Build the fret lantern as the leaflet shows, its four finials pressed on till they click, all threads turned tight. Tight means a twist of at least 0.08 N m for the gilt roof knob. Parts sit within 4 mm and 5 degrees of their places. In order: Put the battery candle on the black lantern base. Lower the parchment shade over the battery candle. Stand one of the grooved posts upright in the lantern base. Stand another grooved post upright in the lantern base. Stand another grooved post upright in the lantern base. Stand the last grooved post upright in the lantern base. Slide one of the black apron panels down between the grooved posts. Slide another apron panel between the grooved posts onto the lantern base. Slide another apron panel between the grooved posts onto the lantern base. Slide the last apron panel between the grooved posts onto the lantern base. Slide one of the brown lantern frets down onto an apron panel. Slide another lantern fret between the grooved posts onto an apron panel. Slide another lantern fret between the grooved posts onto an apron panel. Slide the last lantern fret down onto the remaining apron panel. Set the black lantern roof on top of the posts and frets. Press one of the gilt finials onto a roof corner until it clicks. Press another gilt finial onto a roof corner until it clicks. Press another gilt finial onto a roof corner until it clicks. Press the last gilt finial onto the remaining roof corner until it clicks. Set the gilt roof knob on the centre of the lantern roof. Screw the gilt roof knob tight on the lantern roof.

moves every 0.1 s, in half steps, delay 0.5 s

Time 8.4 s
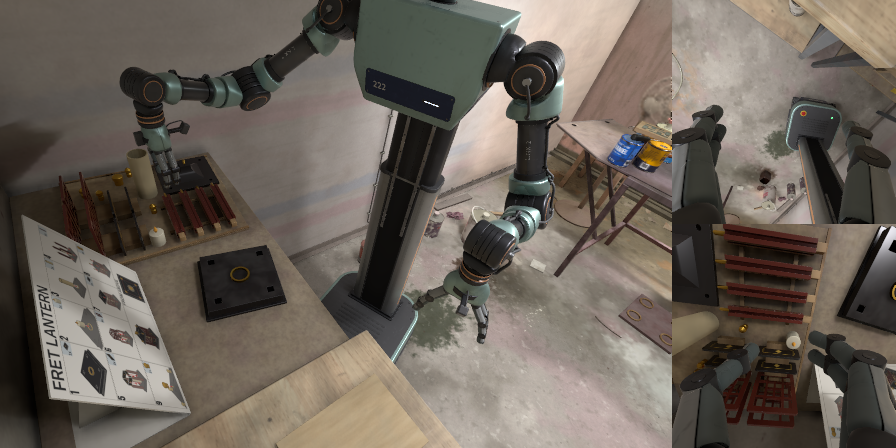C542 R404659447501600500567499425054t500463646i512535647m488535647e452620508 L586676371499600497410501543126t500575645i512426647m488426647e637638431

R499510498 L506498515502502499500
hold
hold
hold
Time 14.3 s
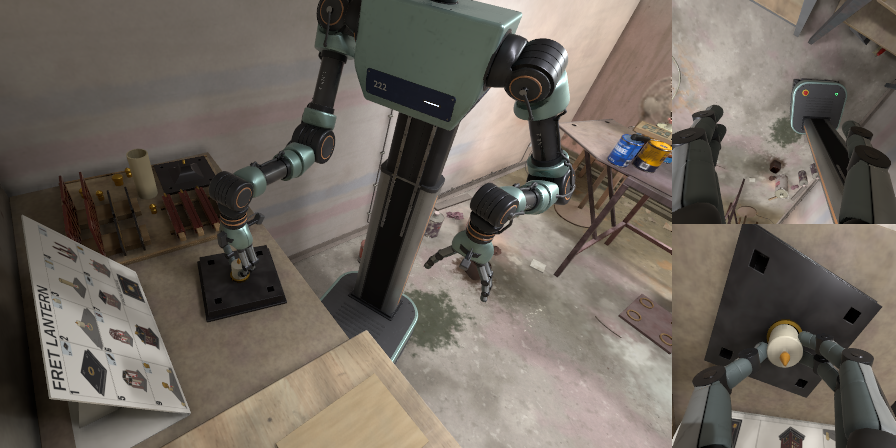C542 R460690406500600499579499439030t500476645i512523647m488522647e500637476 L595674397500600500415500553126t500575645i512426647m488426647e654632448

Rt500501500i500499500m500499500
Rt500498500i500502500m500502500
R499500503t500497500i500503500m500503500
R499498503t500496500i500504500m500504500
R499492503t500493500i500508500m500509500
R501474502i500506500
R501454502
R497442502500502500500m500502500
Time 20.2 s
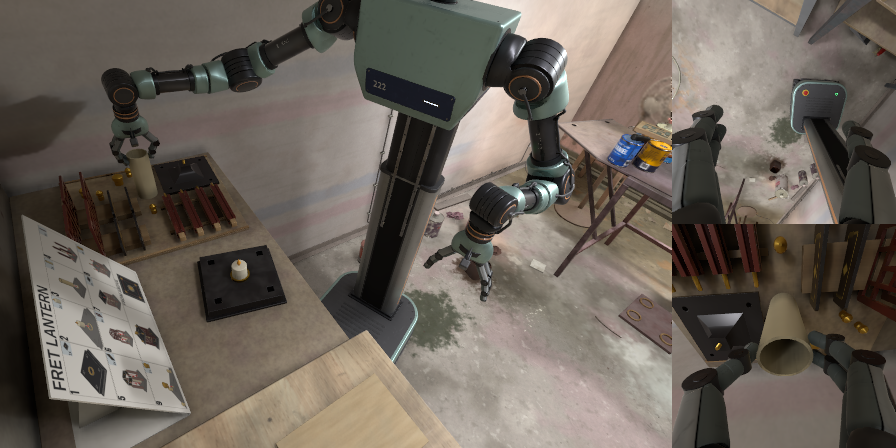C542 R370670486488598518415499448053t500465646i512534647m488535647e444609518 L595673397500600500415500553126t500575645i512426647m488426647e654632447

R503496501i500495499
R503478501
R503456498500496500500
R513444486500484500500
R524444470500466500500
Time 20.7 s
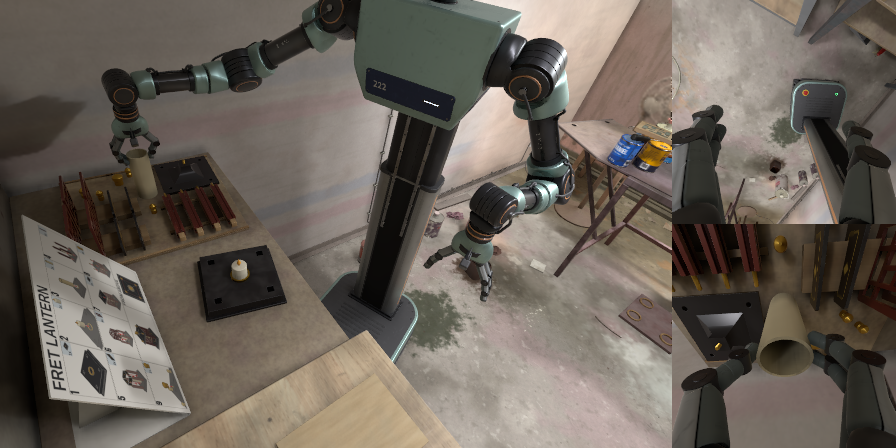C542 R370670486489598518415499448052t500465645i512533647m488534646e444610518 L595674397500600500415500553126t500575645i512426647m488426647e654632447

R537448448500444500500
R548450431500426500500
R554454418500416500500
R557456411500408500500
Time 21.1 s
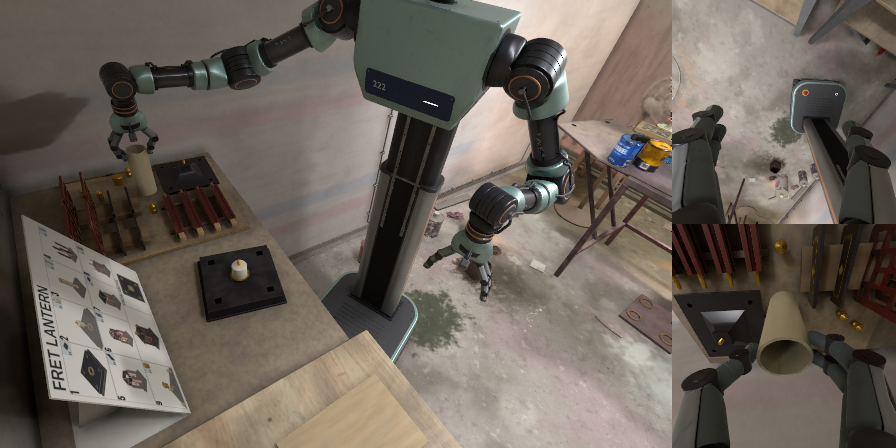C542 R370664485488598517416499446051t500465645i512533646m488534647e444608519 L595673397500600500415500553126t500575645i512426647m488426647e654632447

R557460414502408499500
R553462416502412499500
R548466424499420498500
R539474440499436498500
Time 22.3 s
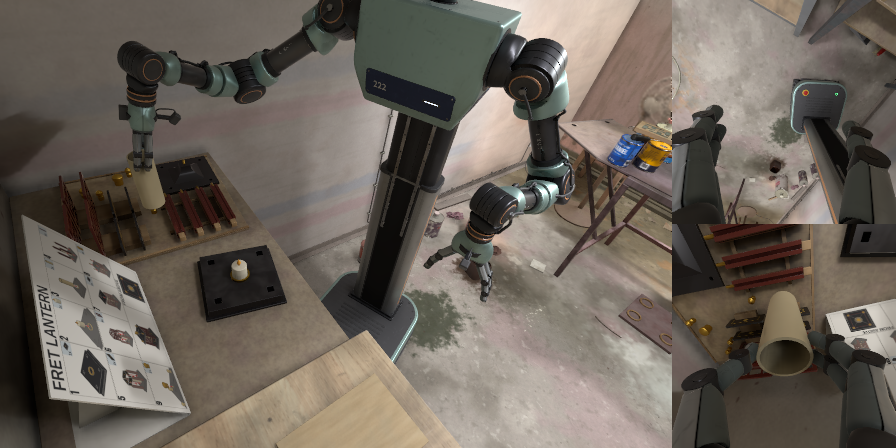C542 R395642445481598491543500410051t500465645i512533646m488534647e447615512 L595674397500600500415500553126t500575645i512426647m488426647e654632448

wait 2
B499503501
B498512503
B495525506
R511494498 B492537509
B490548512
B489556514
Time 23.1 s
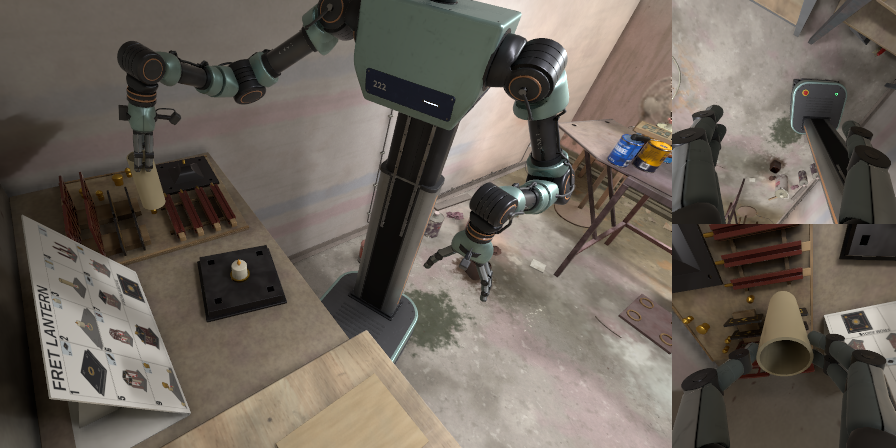C542 R395642445481598491544500410051t500465645i512533646m488534647e448615511 L595674397500600500415500553126t500575645i512426647m488426647e654632447

B488560515
B487562515
B487561515
B488556514
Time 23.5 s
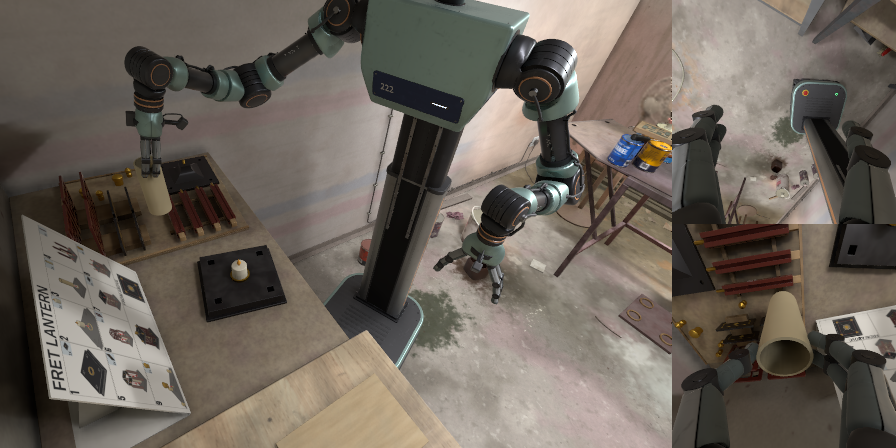C542 R403643439482598490546500411051t500465645i512533646m488534647e456615506 L604673395501600500414501552126t500575645i512426647m488426647e664631445

B489550513
B491541510
B494528507
B497515504
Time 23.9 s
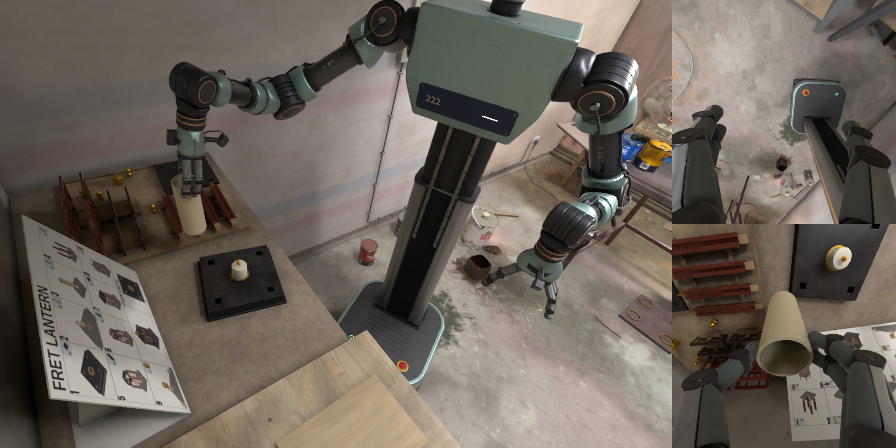C542 R432642422481598490550500413051t500465645i512533646m488534647e480615493 L634674387500600500412500548126t500575645i512426647m488426647e690632441

hold
hold
R495500503499500498500
hold
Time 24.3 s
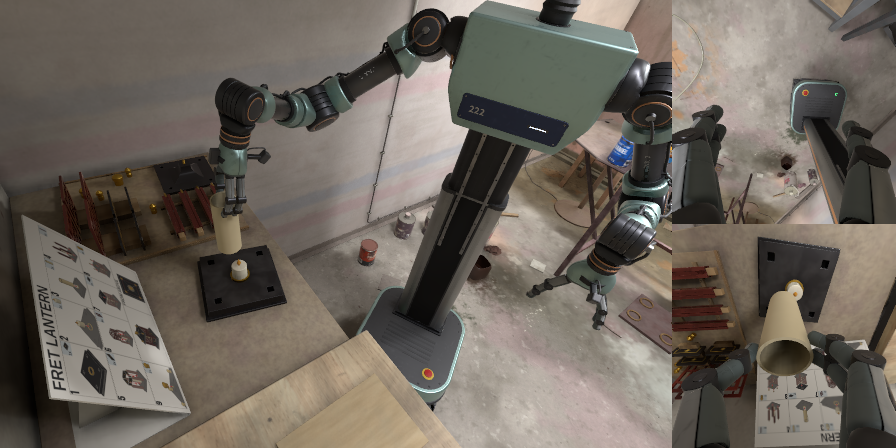C542 R456642410481598489553501415051t500465645i512533646m488534647e501615482 L660674382500600500410500545126t500575645i512426647m488426647e713632438

hold
hold
R504496502
hold
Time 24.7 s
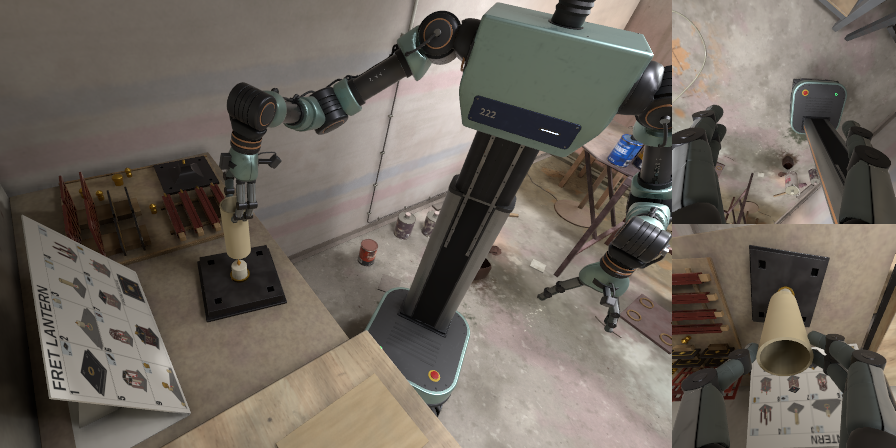C542 R460643408482598489553500415051t500465645i512533646m488534647e505615480 L663673381500600500410500544126t500575645i512426647m488426647e716632438

hold
hold
R503508498
R506516494
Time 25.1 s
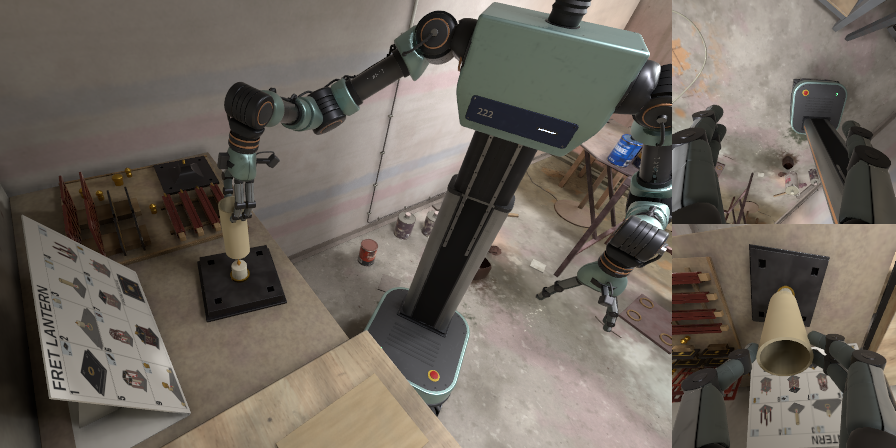C542 R460642408482598489553500415051t500465645i512533646m488534647e505615480 L663674381500600500410500544126t500575645i512426647m488426647e717632438

R506518494
R502516496
R502510499
hold
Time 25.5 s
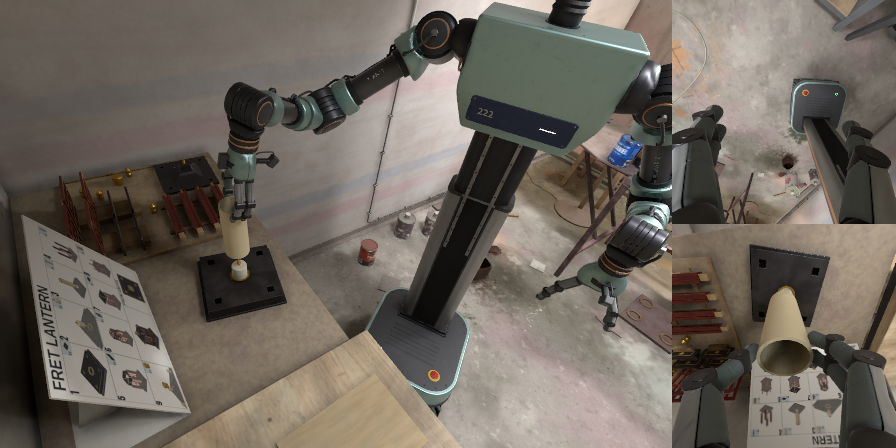C542 R459642408482598489553500415051t500465645i512533646m488534647e505615480 L663673382500600500410500544126t500575645i512426647m488426647e717632438

hold
hold
hold
hold
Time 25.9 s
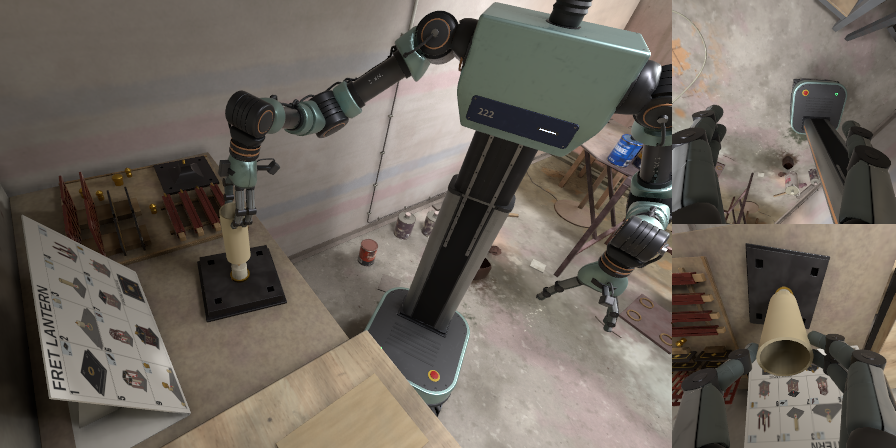C542 R460646407482598489553500415051t500465645i512533646m488534647e506616479 L663674381500600500410500544126t500575645i512426647m488426647e717632438

R504514502497500502500
R506532503495500503500
R507542505
R505544501
R503538501
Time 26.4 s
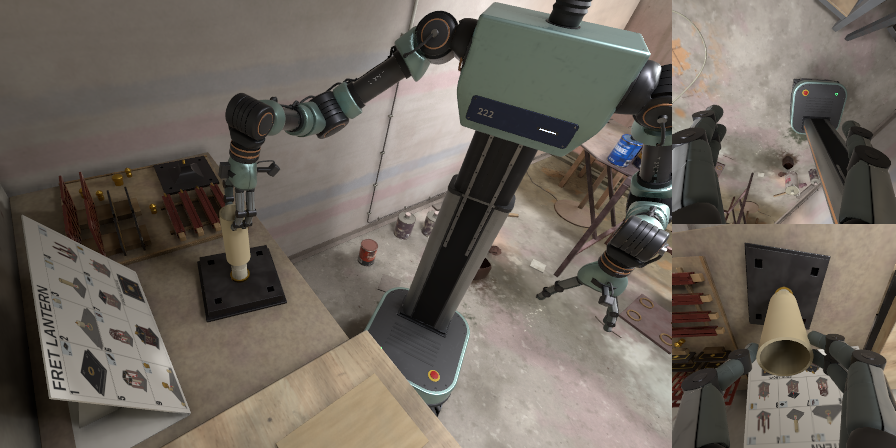C542 R460647407482598489553500415051t500465645i512533646m488534647e507617479 L663674382500600500410500544126t500575645i512426647m488426647e717632438

R503532501
R503524501499500503500
R501520502
R501516502
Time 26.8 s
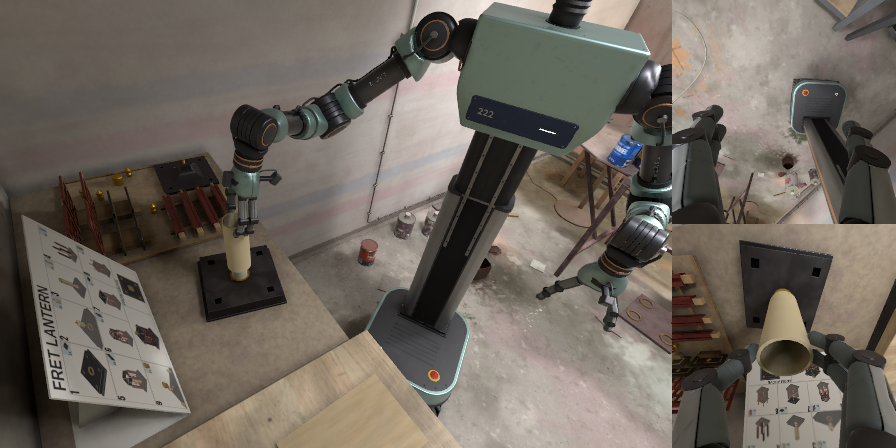C542 R461654407481597487553499415051t500465645i512533646m488534647e508619482 L663673382500600500410500544126t500575645i512426647m488426647e717632438

R502514503
R503508501
hold
hold
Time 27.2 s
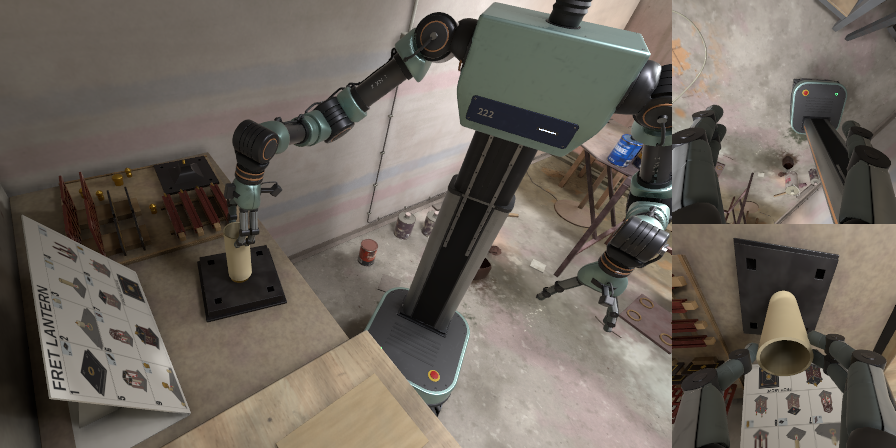C542 R461661407480597487553499415051t500465645i512533646m488534647e511621482 L663674381500600500410500544126t500575645i512426647m488426647e717632438

hold
hold
hold
hold
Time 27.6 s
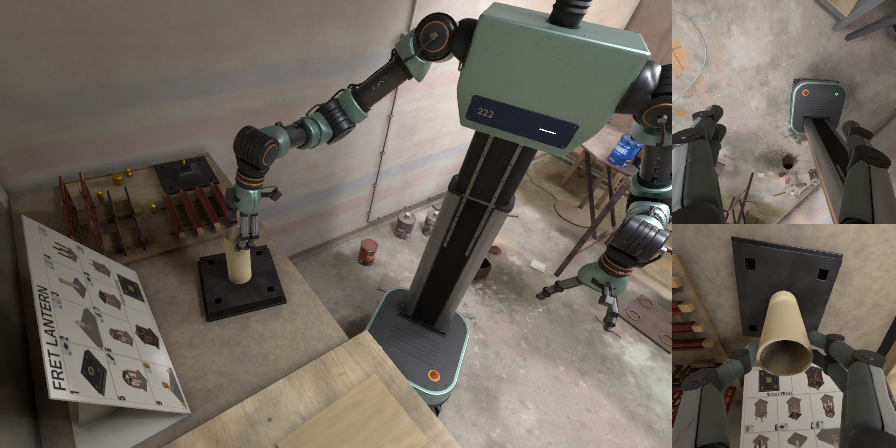C542 R461664407480597487553499415051t500465645i512533646m488534647e512622482 L663674382500600500410500544126t500575645i512426647m488426647e717632438

hold
Rt500503499i500498500m500497499
Rt500501500i500499500m500499500
Rt500499500i500502500m500502500
Rt500497500i500503500m500503500
R503496501t500496500i500504500m500504500
R503490501t500493500i500507500m500507500
R501472502
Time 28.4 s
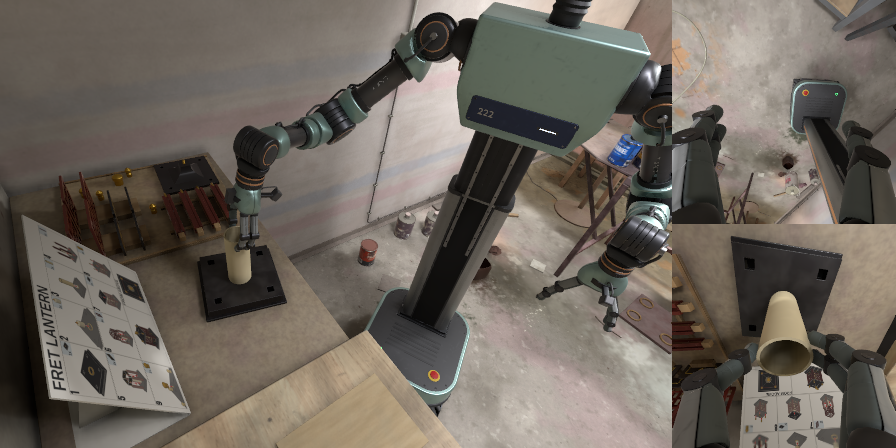C542 R461664407480597487553499415052t500465645i512534647m488534647e512622482 L663674381500600500410500544126t500575645i512426647m488426647e717632438

R499456503499502498500i500505500
R493456508497518495500
R486468515493536492500t500505500i500495500m500496500
R475478524491560489500t500512500i500488500m500488500
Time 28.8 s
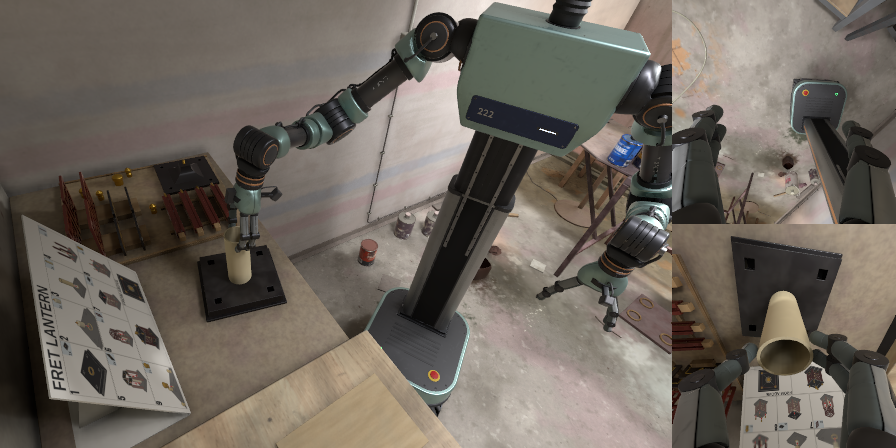C542 R461664407480597487553499415059t500461645i512537647m488538647e512622482 L663674381500600500410500544126t500575645i512426647m488426647e717632438

R466486529489578485500t500512500i500488500
R463492535487590482500t500512500i500488500m500488500
R461498541486598480500t500503500i500498500m500498500
R462506545486600480500t500506499i500495499m500495499
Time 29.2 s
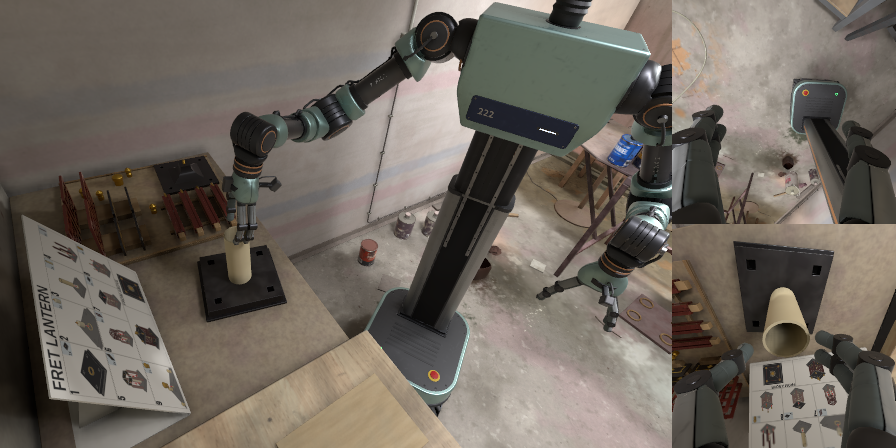C542 R460656408481597487546497411068t500457645i512542647m488542647e509620482 L663674381500600500410500544126t500575645i512426647m488426647e717632438

R464512546487600482500t500501500i500499500m500498500
R465516548489598481500t500505499i500496499m500496499
R468520549489600481500t500501500i500498500m500498500
R472524551491600480500t500503500m500498500
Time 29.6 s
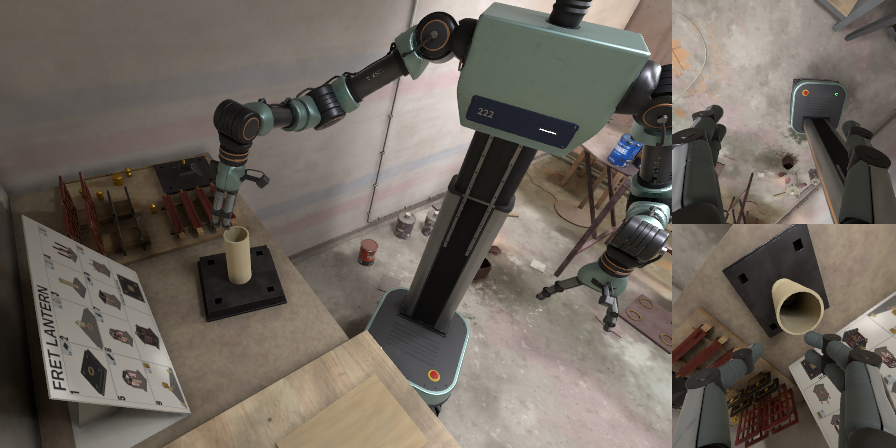C542 R452654414486598488488487402042t500470646i512529647m488530647e504615485 L663674381500600500410500544126t500575645i512426647m488426647e717632438

R474528554491600480500t500499500
R475530556492600482500
R478532559493600481500
R481534559492602479500
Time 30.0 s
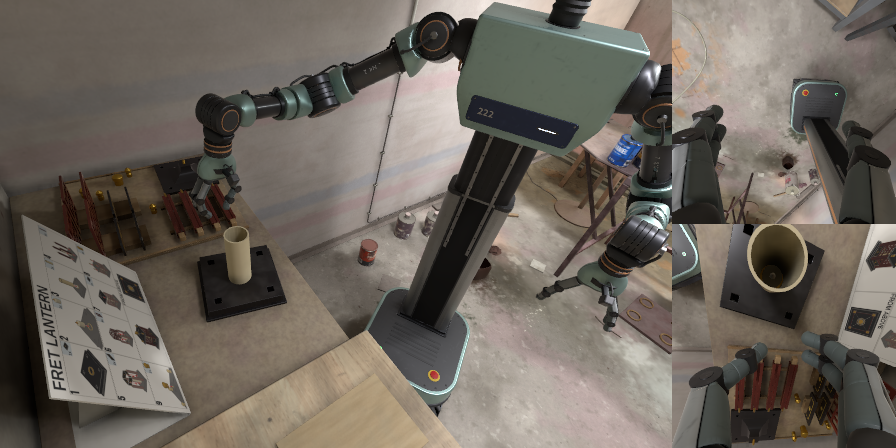C542 R444657424492599488423486437036t500474645i512526646m488527646e501609490 L663673382500600500410500544126t500575645i512426647m488426647e717632438

R485534557492598479500
R488536560494598478500
R489536564494600478500
R490536563494600478500
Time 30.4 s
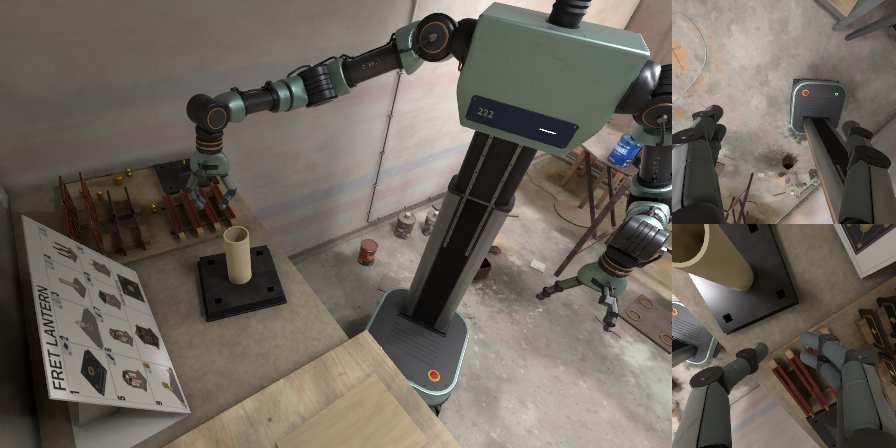C542 R438664435497599486400498507035t500474645i512526646m488526647e499605496 L663674382500600500410500544126t500575645i512426647m488426647e717632438

R493534564496600477500
R495534563496598477500
R496532565495598475500
R498532564493598476500
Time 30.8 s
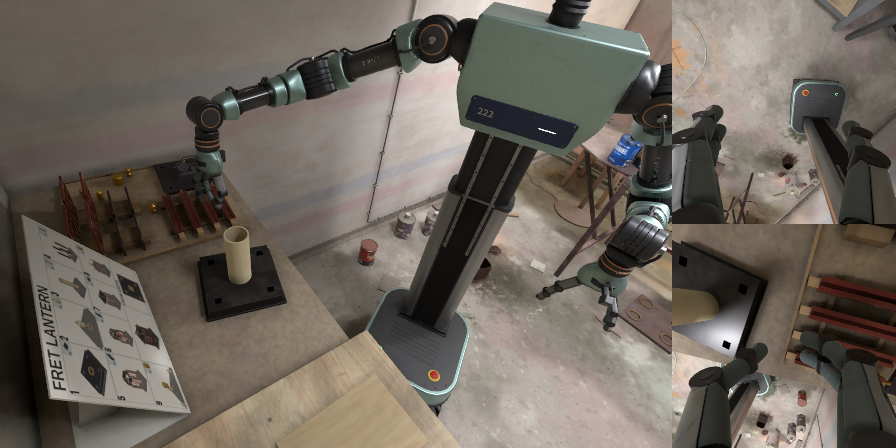C542 R434672448502598482432515572035t500473645i512526646m488526647e499602502 L663673382500600500410500544126t500575645i512426647m488426647e717632438

R498530564494596478500
R499524558495586480500
R499518549494574482500
R499514538495556487500
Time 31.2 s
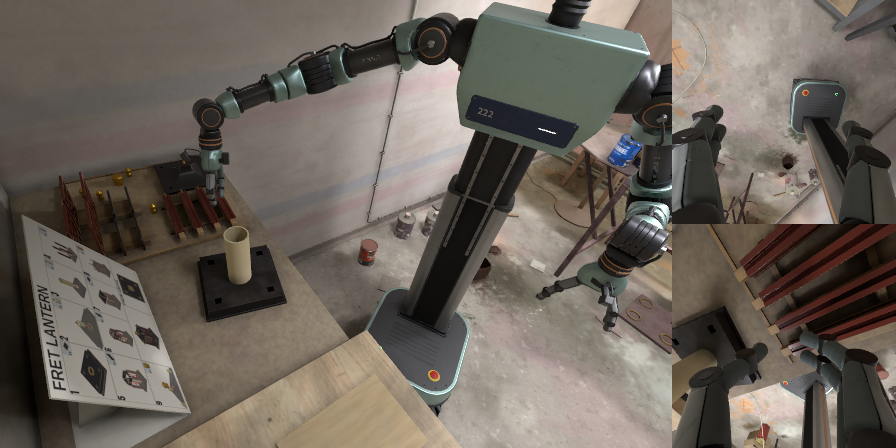C542 R432680461503597476501524597035t500473645i512526646m488526647e499600507 L663673382500600500410500544126t500575645i512426647m488426647e717632438

R500510528498538492500
R502504515500522496500
R502500508499514498500
R502498503
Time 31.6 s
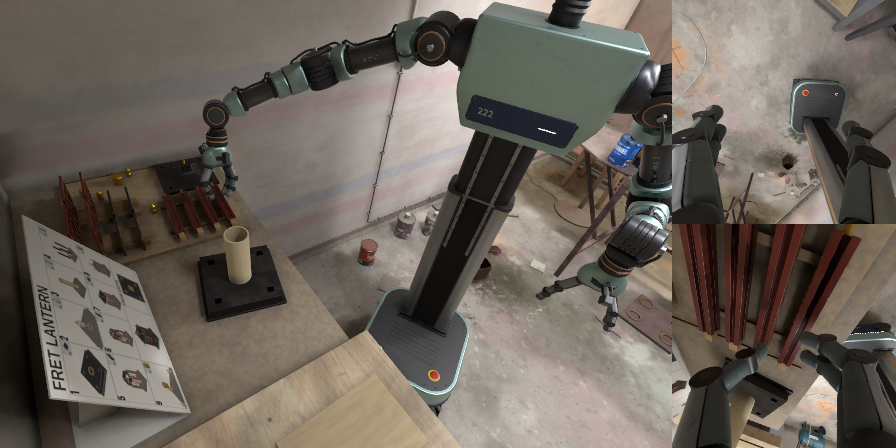C542 R431687474501595470564522573035t500473645i512526646m488526647e500599512 L663673382500600500410500544126t500575645i512426647m488426647e717632438

hold
hold
R504510502502500499500
R505524501
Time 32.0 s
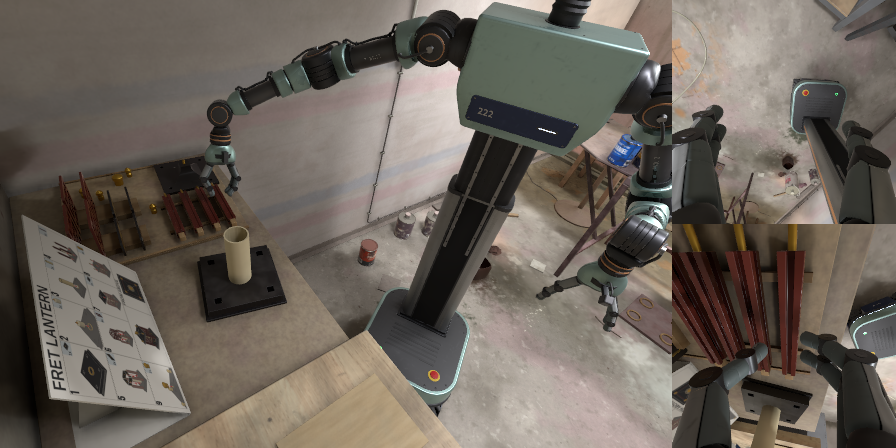C542 R431689479499595468582519553035t500473645i512526646m488526647e501599514 L663673382500600500410500544126t500575645i512426647m488426647e717632438

R504530500
R503528501t500503500i500497500m500496500
R503524501t500504500i500496500m500495500
R503520501m500495500
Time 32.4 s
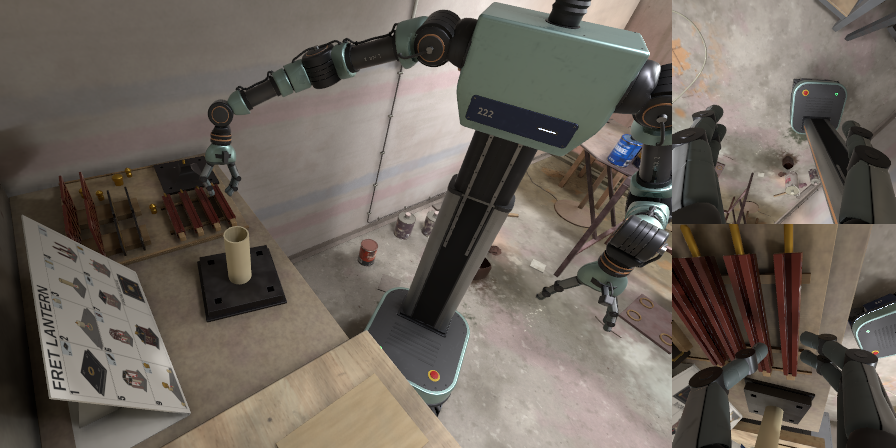C542 R431689479498595468583519552035t500473645i512526646m488526647e501599515 L663673382500600500410500544126t500575645i512426647m488426647e717632438

R503512501t500504500i500496500m500495500
R503504501t500504500i500496500m500495500
Ri500496500m500495500
R503498501t500504500i500496500m500495500
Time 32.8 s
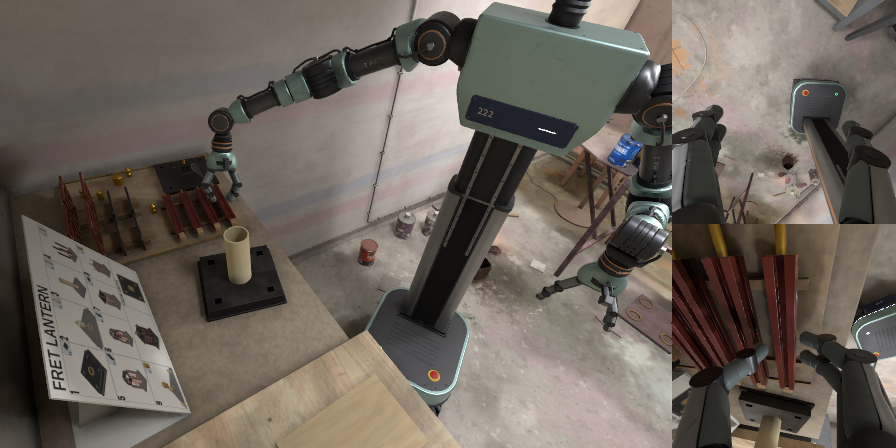C542 R431696479499595468583519552033t500474645i512524646m488524647e502604510 L663673382500600500410500544126t500575645i512426647m488426647e717632438

Rt500501500i500501500m500499500
Rt500510496i500494498m500493497
R503494501t500520492i500486495m500486494
R501476502t500526487i500480492m500481491
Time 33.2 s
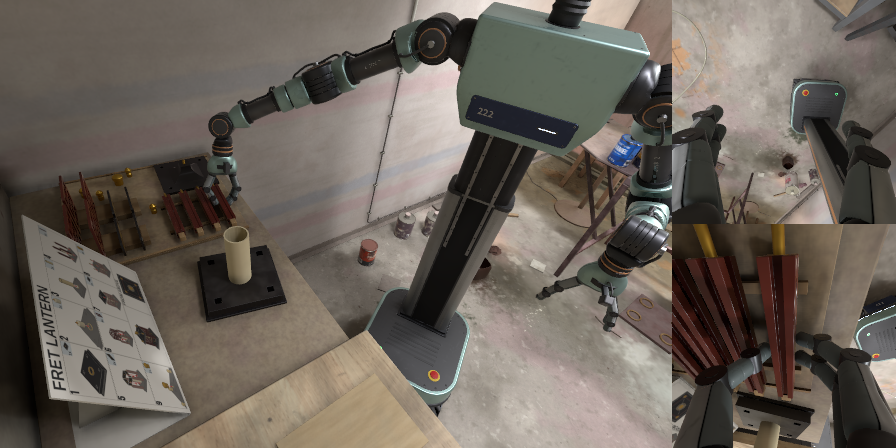C542 R431699479498595468583519552023t500479645i512520646m488518647e502606506 L663673382500600500410500544126t500575645i512426647m488426647e717632438

R497454499t500523489m500481492
R492442486501496506500t500523489i500480492m500479491
R484438468506488515500
R469432439511478526500
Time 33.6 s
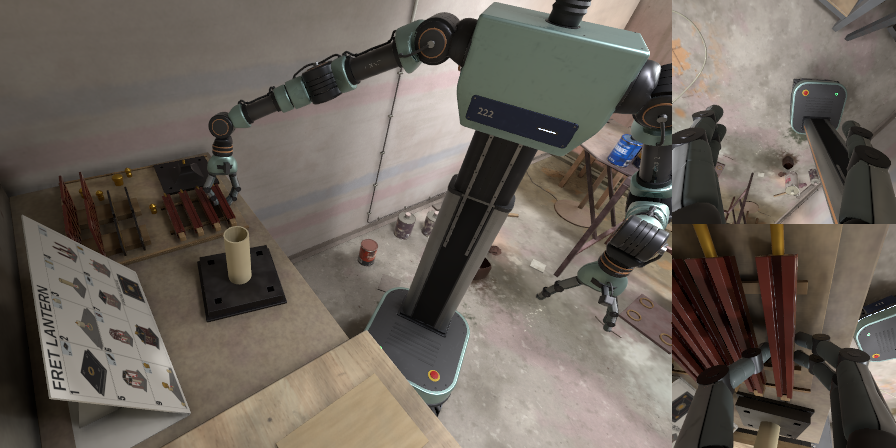C542 R431699479498595468583519552020t500480645i512519646m488517646e502606506 L663673382500600500410500544126t500575645i512426647m488426647e717632438

R457430414514468536500
R456430400518464543500
R462430397520462546500
R473430398520460546500
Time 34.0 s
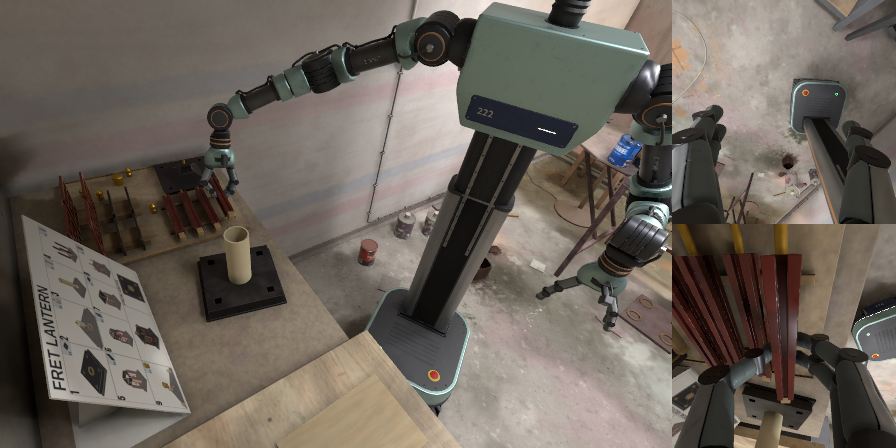C542 R429690477496595470582521554017t500483644i512518646m488516646e502601512 L663673382500600500410500544126t500575645i512426647m488426647e717632438

R482428397521458548500
R493428396521456552500
R504428396522456554500
R519428397522456554500
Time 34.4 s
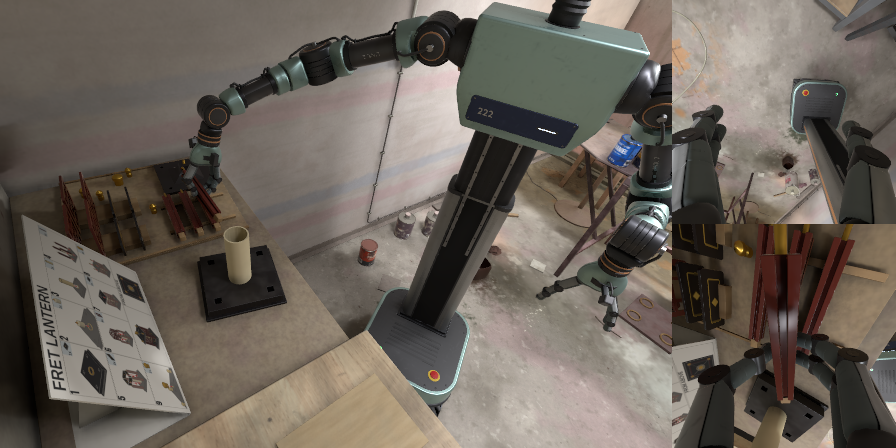C542 R420676459476595478559532574017t500483644i512518646m488516646e499596513 L663673382500600500410500544126t500575645i512426647m488426647e717632438

R533430400521456552500
R545432402521454552500
R555434408522456554500
R566438414522458550500
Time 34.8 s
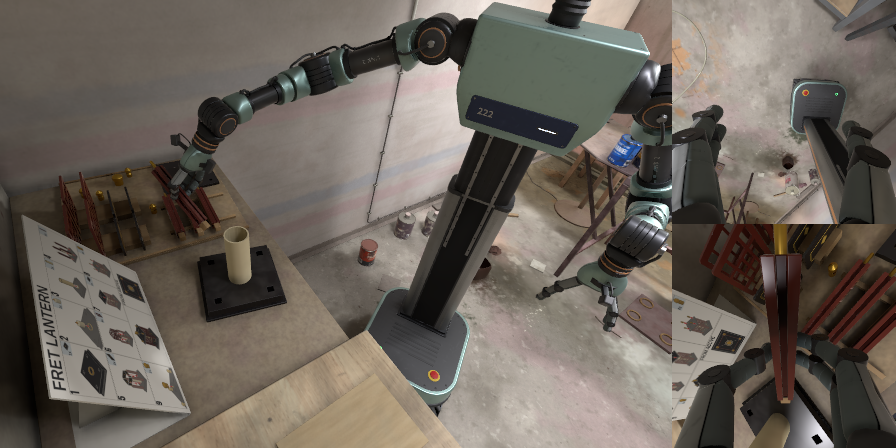C542 R416661437450584480519534592017t500483644i512518646m488516646e500601507 L663673382500600500410500544126t500575645i512426647m488426647e717632438

R573440419521460548500
R576444428519464545500
R576452435516466539500
R563462452513474530500
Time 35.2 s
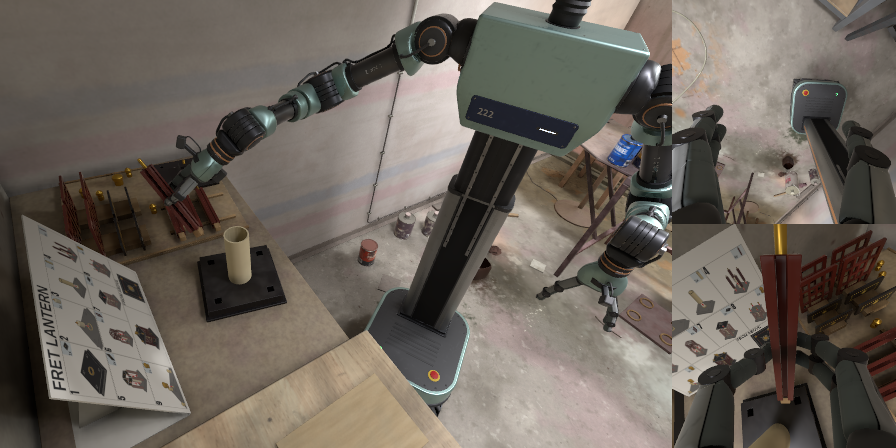C542 R423646415429564471477518596017t500483644i512518646m488516646e504611501 L663673381500600500410500544126t500575645i512426647m488426647e717632438

R546474469508482521500
R524486486
R508494498500496504500
hold
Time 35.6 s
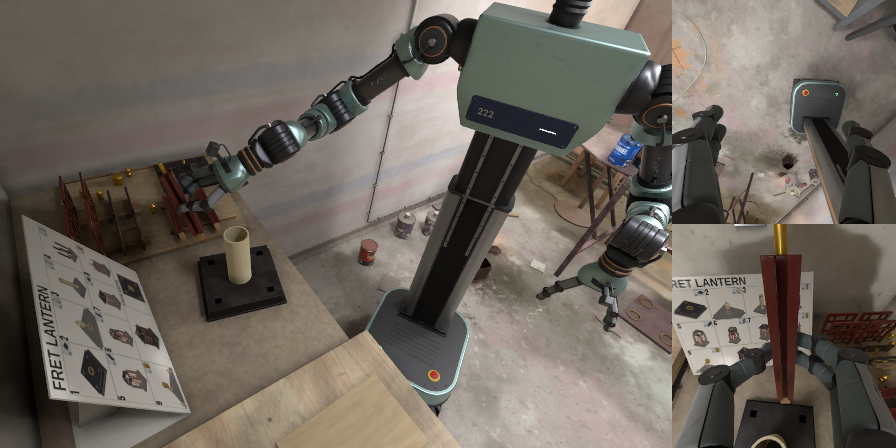C542 R438633397420543458450491586017t500483644i512518646m488516646e512622496 L663674381500600500410500544126t500575645i512426647m488426647e717632438

R499498503500500500500
R501498502
R503506501e501508497 L503508501e500508500
R503520501e501522497 L503522501e500522500
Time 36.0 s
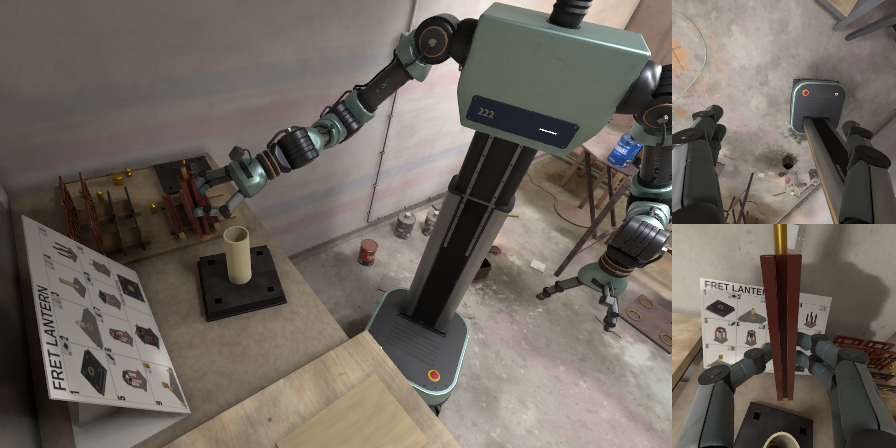C542 R446629391420535451442480579017t500483644i512518646m488516646e518627493 L663674381500600500410500544126t500575645i512426647m488426647e717632438

R501534502e501536497 L501536502e498536501
R501546502e502544499 L501546502e496544505
R501548502e504546500 L501550502e494546506
R501546502e502544499 L501546502e496544505
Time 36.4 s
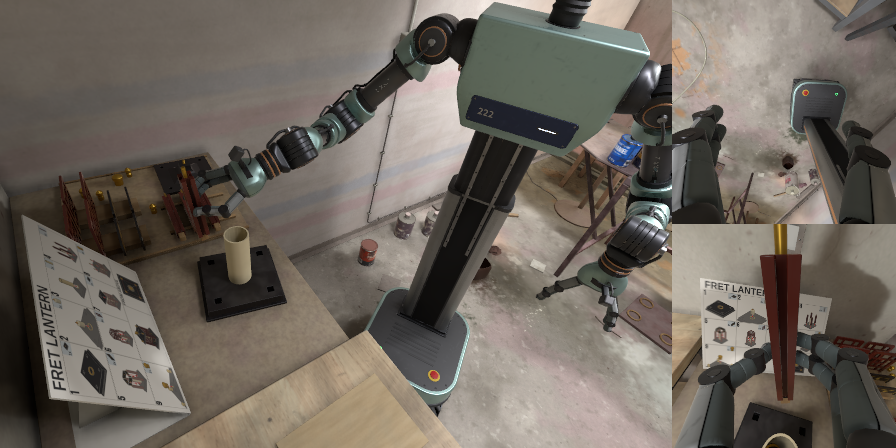C542 R446629391420535451442479579017t500483644i512518646m488516646e518627493 L663674381500600500410500544126t500575645i512426647m488426647e717632438

R504538502e500542500 L501540502e498542501
R504536502t500521491i500480492e499542498 L501538502e502542499
R501536502e499542498 L501538502e501542497
R501538502e499542498 L503540501e500542500
